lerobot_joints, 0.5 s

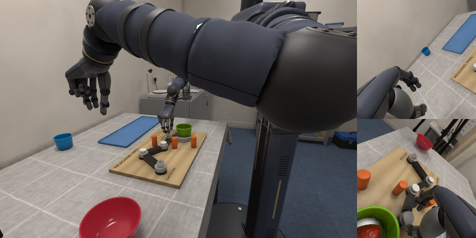R joints 52 71 -94 121 65 -28 -13, 357 -205 822, 0 -1 -100, 41 91 0, 35, tips 15 19 124, 24 70 125, 6 70 125, -10 42 56, -22 41 51. L joints 53 66 -42 115 80 -63 2, 520 241 1075, 10 -9 -99, -76 64 -14, 35, tips 15 -21 125, 24 -72 126, 6 -72 126, -10 -40 66, -21 -39 60. Torso joints 741. Base. Camera 320 685 1185, -2 -95 -32, -100 2 -2
{"right_j1.pos": 52.4, "right_j2.pos": 70.9, "right_j3.pos": -93.8, "right_j4.pos": 121.1, "right_j5.pos": 65.4, "right_j6.pos": -28.0, "right_j7.pos": -13.5, "right_grip.pos": 37, "right_thumb_x.pos": 15.4, "right_thumb_y.pos": 19.4, "right_thumb_z.pos": 124.3, "right_index_x.pos": 24.2, "right_index_y.pos": 69.5, "right_index_z.pos": 125.2, "right_middle_x.pos": 6.3, "right_middle_y.pos": 70.0, "right_middle_z.pos": 125.1, "right_ring_x.pos": -10.4, "right_ring_y.pos": 42.4, "right_ring_z.pos": 56.2, "right_little_x.pos": -22.1, "right_little_y.pos": 41.3, "right_little_z.pos": 51.4, "left_j1.pos": 52.5, "left_j2.pos": 65.6, "left_j3.pos": -42.1, "left_j4.pos": 115.3, "left_j5.pos": 80.1, "left_j6.pos": -62.8, "left_j7.pos": 2.4, "left_grip.pos": 37, "left_thumb_x.pos": 15.5, "left_thumb_y.pos": -21.4, "left_thumb_z.pos": 124.6, "left_index_x.pos": 23.5, "left_index_y.pos": -72.0, "left_index_z.pos": 125.8, "left_middle_x.pos": 6.4, "left_middle_y.pos": -71.8, "left_middle_z.pos": 125.5, "left_ring_x.pos": -10.2, "left_ring_y.pos": -40.1, "left_ring_z.pos": 65.7, "left_little_x.pos": -21.1, "left_little_y.pos": -38.8, "left_little_z.pos": 59.5, "t1.pos": 740.7, "forward.pos": 0.0, "left.pos": 0.0, "turn_left.pos": 0.0}

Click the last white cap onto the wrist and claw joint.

{"right_j1.pos": 61.4, "right_j2.pos": 78.6, "right_j3.pos": -87.1, "right_j4.pos": 129.7, "right_j5.pos": 80.2, "right_j6.pos": -39.0, "right_j7.pos": -18.1, "right_grip.pos": 40, "right_thumb_x.pos": 15.4, "right_thumb_y.pos": 19.8, "right_thumb_z.pos": 124.3, "right_index_x.pos": 24.2, "right_index_y.pos": 73.2, "right_index_z.pos": 125.2, "right_middle_x.pos": 6.3, "right_middle_y.pos": 73.6, "right_middle_z.pos": 125.1, "right_ring_x.pos": -10.3, "right_ring_y.pos": 40.8, "right_ring_z.pos": 63.6, "right_little_x.pos": -22.1, "right_little_y.pos": 40.2, "right_little_z.pos": 57.4, "left_j1.pos": 52.5, "left_j2.pos": 65.5, "left_j3.pos": -42.1, "left_j4.pos": 115.3, "left_j5.pos": 80.1, "left_j6.pos": -62.8, "left_j7.pos": 2.4, "left_grip.pos": 37, "left_thumb_x.pos": 15.5, "left_thumb_y.pos": -20.7, "left_thumb_z.pos": 124.6, "left_index_x.pos": 23.6, "left_index_y.pos": -72.4, "left_index_z.pos": 125.7, "left_middle_x.pos": 6.4, "left_middle_y.pos": -71.8, "left_middle_z.pos": 125.5, "left_ring_x.pos": -10.3, "left_ring_y.pos": -41.0, "left_ring_z.pos": 65.2, "left_little_x.pos": -20.7, "left_little_y.pos": -38.8, "left_little_z.pos": 59.5, "t1.pos": 740.7, "forward.pos": 0.0, "left.pos": -0.1, "turn_left.pos": 0.0}
